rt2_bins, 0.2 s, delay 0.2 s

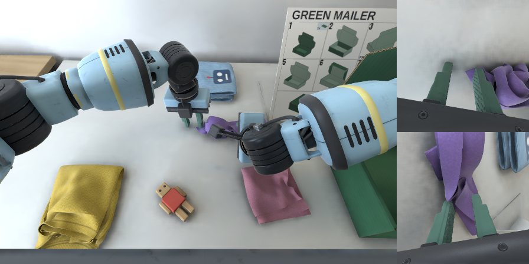R 520 -117 816, 70 1 -72, 72 0 70, 25. L 562 14 799, 0 -14 -99, -18 -97 14, 30. Base. Head 0 54. Camera 201 0 1257, 58 0 -81, 0 -100 0

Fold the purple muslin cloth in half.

0 128 128 128 128 128 128 196 128 128 128 128 128 128 186 128 128 128 128 128
